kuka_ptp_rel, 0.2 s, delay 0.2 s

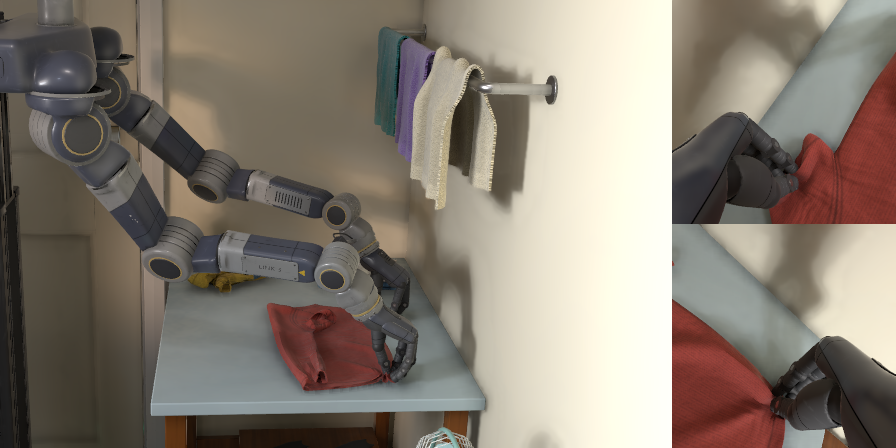R joints -29 41 58 64 -14 -56 -34, 625 -187 16, 0 0 -100, 99 13 0, 0, tips 15 41 125, 19 53 126, 3 49 125, -12 47 122, -28 49 110. L joints 11 52 -59 44 42 -44 2, 663 62 17, 0 0 -100, -91 42 0, 0, tips 15 -39 125, 21 -52 126, 3 -49 125, -13 -47 122, -28 -50 109. Torso joints 590. Base. Camera 312 -1672 740, 13 95 -29, 99 -12 5

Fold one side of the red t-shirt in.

R: PTP_REL {A1 -1.57, A2 -1.20, A3 0.84, A4 2.91, A5 1.82, A6 -0.14, A7 -0.76}
L: PTP_REL {A1 2.21, A2 -2.05, A3 -0.38, A4 7.54, A5 -6.81, A6 -3.98, A7 7.93}
